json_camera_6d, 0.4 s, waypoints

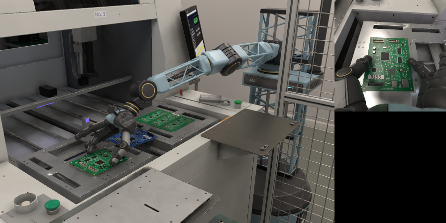R -227 149 1199, -50 81 -31, -76 -24 60, 98, tips 0 -62 176, 30 124 157, 0 59 179, -30 119 161. Camera 1472, 0 -93 -36
{"arm": {"position": [-0.227, 0.149, 1.199], "rotation": [-0.417, -0.532, -0.737, -0.762, -0.238, 0.602], "gripper": 0.098, "thumb": [0.000, -0.062, 0.176], "index": [0.030, 0.124, 0.157], "middle": [0.000, 0.059, 0.179], "ring": [-0.030, 0.119, 0.161]}}

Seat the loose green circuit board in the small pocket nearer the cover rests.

{"arm": {"position": [-0.228, 0.153, 1.200], "rotation": [-0.422, -0.537, -0.730, -0.763, -0.225, 0.606], "gripper": 0.098, "thumb": [0.000, -0.063, 0.176], "index": [0.030, 0.123, 0.157], "middle": [0.000, 0.060, 0.178], "ring": [-0.030, 0.120, 0.161]}}
